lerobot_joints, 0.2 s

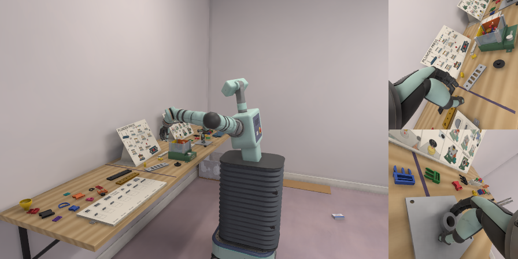R joints 41 72 -39 98 69 -102 127, 526 -458 19, 0 0 -100, 50 -87 0, 52, tips 12 7 105, 20 72 106, 5 71 105. L joints 119 113 -103 113 128 -61 7, 465 387 252, 0 0 -100, -88 48 0, 23, tips 12 -22 105, 20 -57 105, 6 -57 105. Torso joints 190. Base. Camera -334 1812 687, 38 -90 -22, -92 -39 1
{"right_j1.pos": 40.7, "right_j2.pos": 72.1, "right_j3.pos": -39.0, "right_j4.pos": 98.4, "right_j5.pos": 68.8, "right_j6.pos": -101.6, "right_j7.pos": 127.0, "right_grip.pos": 64, "right_thumb_x.pos": 12.1, "right_thumb_y.pos": 7.0, "right_thumb_z.pos": 104.6, "right_index_x.pos": 19.7, "right_index_y.pos": 71.8, "right_index_z.pos": 105.5, "right_middle_x.pos": 5.2, "right_middle_y.pos": 71.3, "right_middle_z.pos": 105.4, "left_j1.pos": 118.8, "left_j2.pos": 113.1, "left_j3.pos": -103.2, "left_j4.pos": 113.2, "left_j5.pos": 127.7, "left_j6.pos": -61.1, "left_j7.pos": 7.5, "left_grip.pos": 28, "left_thumb_x.pos": 12.1, "left_thumb_y.pos": -21.7, "left_thumb_z.pos": 104.8, "left_index_x.pos": 19.7, "left_index_y.pos": -56.9, "left_index_z.pos": 104.9, "left_middle_x.pos": 5.7, "left_middle_y.pos": -57.1, "left_middle_z.pos": 105.1, "t1.pos": 190.3, "forward.pos": 0.0, "left.pos": 0.0, "turn_left.pos": 0.0}

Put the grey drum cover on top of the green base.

{"right_j1.pos": 40.7, "right_j2.pos": 72.1, "right_j3.pos": -38.9, "right_j4.pos": 98.5, "right_j5.pos": 68.9, "right_j6.pos": -101.6, "right_j7.pos": 127.0, "right_grip.pos": 52, "right_thumb_x.pos": 13.1, "right_thumb_y.pos": 13.0, "right_thumb_z.pos": 104.6, "right_index_x.pos": 19.7, "right_index_y.pos": 67.7, "right_index_z.pos": 105.5, "right_middle_x.pos": 5.2, "right_middle_y.pos": 66.3, "right_middle_z.pos": 105.4, "left_j1.pos": 118.8, "left_j2.pos": 113.1, "left_j3.pos": -103.2, "left_j4.pos": 113.2, "left_j5.pos": 127.7, "left_j6.pos": -61.1, "left_j7.pos": 7.5, "left_grip.pos": 28, "left_thumb_x.pos": 12.2, "left_thumb_y.pos": -21.5, "left_thumb_z.pos": 104.8, "left_index_x.pos": 19.7, "left_index_y.pos": -56.9, "left_index_z.pos": 104.8, "left_middle_x.pos": 5.7, "left_middle_y.pos": -57.0, "left_middle_z.pos": 105.1, "t1.pos": 190.3, "forward.pos": 0.0, "left.pos": 0.0, "turn_left.pos": 0.0}
